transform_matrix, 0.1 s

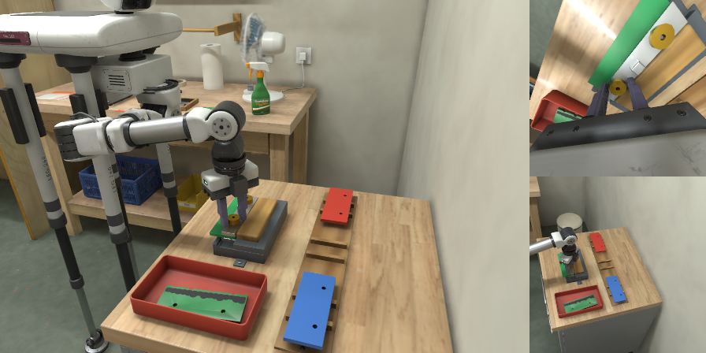R 624 -330 68, 0 1 -100, 61 79 1, 34. Base. Camera 923 -956 522, -30 84 -46, 94 33 -2
matrix: -0.793 0.609 -0.001 0.624 0.609 0.793 0.014 -0.330 0.009 0.010 -1.000 0.068; gripper: 0.034
base: 0.000 0.000 0.000

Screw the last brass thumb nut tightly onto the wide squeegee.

matrix: -0.897 0.442 -0.002 0.624 0.442 0.897 0.014 -0.330 0.008 0.012 -1.000 0.068; gripper: 0.021
